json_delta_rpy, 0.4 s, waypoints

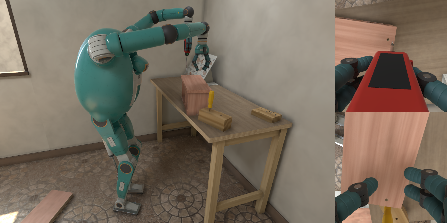R 516 117 1044, 2 1 -100, 93 37 2, 30, tips 0 -24 146, 12 23 147, -12 23 147. L 427 343 1134, 0 -1 -100, -21 98 -1, 35, tips 0 26 144, 12 -26 146, -12 -26 146. Base. Camera 407 -1202 1325, -7 91 -41, 100 8 1

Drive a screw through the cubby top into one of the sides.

{"right": {"position": {"x": 0.2, "y": 0.1, "z": 0.0}, "thumb": {"thumb_x": 0.0, "thumb_y": -0.6, "thumb_z": -0.5}, "index": {"index_x": 0.0, "index_y": 0.7, "index_z": -0.7}, "middle": {"middle_x": 0.0, "middle_y": 0.8, "middle_z": -0.7}}, "left": {"position": {"x": -4.6, "y": -11.3, "z": 0.8}, "rotation": {"roll": -0.5, "pitch": 0.0, "yaw": -1.0}, "grip": 0.16, "thumb": {"thumb_x": 0.0, "thumb_y": -44.5, "thumb_z": -26.8}, "index": {"index_x": 0.0, "index_y": 38.5, "index_z": -17.3}, "middle": {"middle_x": 0.0, "middle_y": 38.5, "middle_z": -17.3}}, "base": {"forward": 0.1, "left": 0.0, "turn_left": 0.0}}
